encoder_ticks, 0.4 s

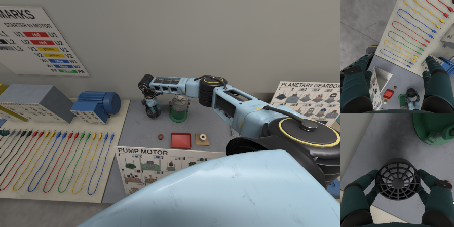R joints 64 18 -84 60 -110 75 32, 549 -114 65, 0 0 -100, -98 -20 0, 77, tips 19 -45 131, 19 48 131, -19 48 131, -19 -45 131. L joints 136 83 -123 113 -80 100 29, 399 384 353, 0 0 -100, 100 0 0, 112, tips 19 66 131, 19 -66 131, -19 -66 131, -19 66 131. Torso joints 848. Base. Head -26 57. Camera 117 -28 684, 48 -24 -84, -43 -90 0
2779,2254,1089,2726,795,2906,2407,77,19,-45,131,19,48,131,-19,48,131,-19,-45,131,3599,2988,649,3332,1139,3186,2383,112,19,66,131,19,-66,131,-19,-66,131,-19,66,131,848,0,0,2048,1755,2700

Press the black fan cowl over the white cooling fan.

2865,2392,1133,2993,848,3050,2479,62,19,-24,129,19,12,126,-19,12,127,-19,-9,125,3599,2988,649,3332,1139,3186,2384,112,19,66,131,19,-66,131,-19,-66,131,-19,66,131,848,0,0,2048,1756,2700
